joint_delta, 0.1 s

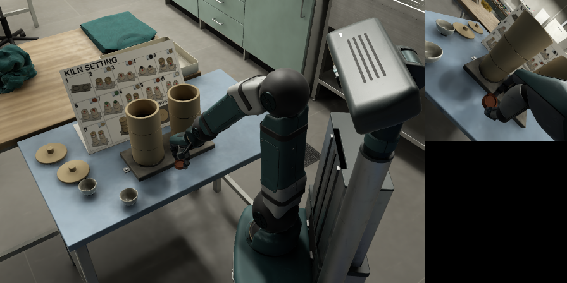R joints 46 -3 143 2 0, 343 -267 70, 0 0 -100, 70 -71 0, 17, tips 15 25 124, 15 70 125, 7 44 65. Torso joints 475. Base. Camera 156 680 1006, 7 -75 -66, -100 -9 0

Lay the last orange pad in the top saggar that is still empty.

R503429461611498485t501508499i501493499m500500500
